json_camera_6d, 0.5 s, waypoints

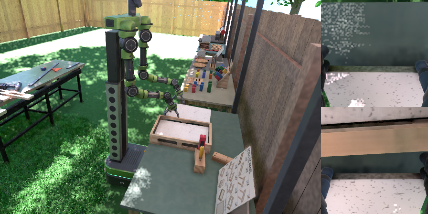R 105 99 2066, -5 86 52, -98 -13 13, 126, tips 0 -73 146, 12 73 147, -12 76 146. L 187 -43 2343, -9 91 40, 94 20 -26, 126, tips 0 72 146, 12 -74 146, -12 -76 146. Base. Camera 1867, 6 -89 -46
{"right": {"position": [0.105, 0.099, 2.066], "rotation": [-0.184, 0.500, -0.846, -0.982, -0.135, 0.134], "gripper": 0.126, "thumb": [0.000, -0.073, 0.146], "index": [0.012, 0.073, 0.147], "middle": [-0.012, 0.076, 0.146]}, "left": {"position": [0.187, -0.043, 2.343], "rotation": [0.319, -0.353, 0.880, 0.944, 0.203, -0.261], "gripper": 0.126, "thumb": [0.000, 0.072, 0.146], "index": [0.012, -0.074, 0.146], "middle": [-0.012, -0.076, 0.146]}, "base": [0.000, 0.000, 0.000]}

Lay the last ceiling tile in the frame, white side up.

{"right": {"position": [0.113, 0.023, 2.037], "rotation": [-0.147, 0.522, -0.840, -0.989, -0.084, 0.121], "gripper": 0.126, "thumb": [0.000, -0.074, 0.146], "index": [0.012, 0.073, 0.147], "middle": [-0.012, 0.070, 0.148]}, "left": {"position": [0.188, -0.108, 2.300], "rotation": [0.348, -0.337, 0.874, 0.936, 0.176, -0.305], "gripper": 0.126, "thumb": [0.000, 0.079, 0.143], "index": [0.012, -0.073, 0.146], "middle": [-0.012, -0.071, 0.147]}, "base": [0.000, 0.000, 0.000]}
